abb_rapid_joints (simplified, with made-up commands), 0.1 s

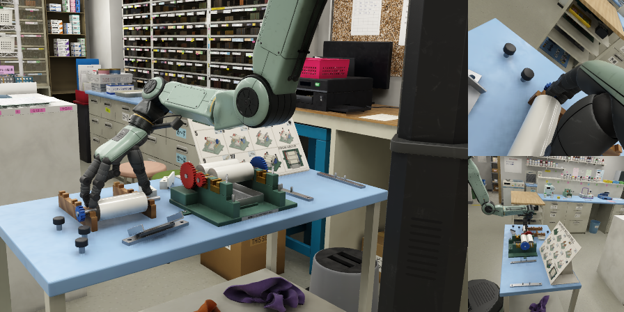R joints 22 13 81 37 -89 -82, 558 -56 65, 0 0 -100, 48 88 0, 115, tips 16 -17 146, 30 127 148, 7 129 149, -14 49 73. Torso joints 834. Base. Camera -135 867 420, 39 -89 -22, -92 -40 2
MoveAbsJ [21.7,12.8,80.8,36.8,-88.8,-82.4], v10, fine, tool0;
g_MoveTo 115.2;
Set_thumb [16.2,-17.3,145.6];
Set_index [29.6,127.4,148.1];
Set_middle [7.2,129.3,149.4];
Set_ring [-13.7,48.9,73.1];
Set_torso [834.3];
Set_base [0.0,0.0,0.0];

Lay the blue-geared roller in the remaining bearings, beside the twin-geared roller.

g_MoveTo 104.1;
Set_thumb [19.5,-9.7,148.1];
Set_index [30.8,119.4,149.7];
Set_middle [8.6,120.5,149.8];
Set_ring [-13.9,48.0,80.0];
